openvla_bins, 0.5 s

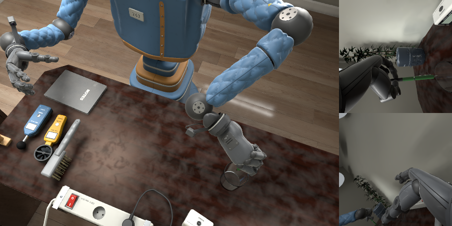R -366 -122 700, 95 26 -16, -30 67 -68, 96, tips 17 -13 122, 29 106 124, 6 107 125, -18 107 121. L 240 127 671, 81 32 50, -16 -69 70, 0, tips 18 -34 107, 25 -53 109, 6 -44 66, -13 -42 59. Camera 1613, 3 -50 -87

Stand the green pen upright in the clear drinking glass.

128 128 128 128 128 128 255 128 128 128 128 128 128 128 128 128 128 128 128 138 131 129 128 130 127 0 128 128 128 128 128 128 128 128 129 128 128 129
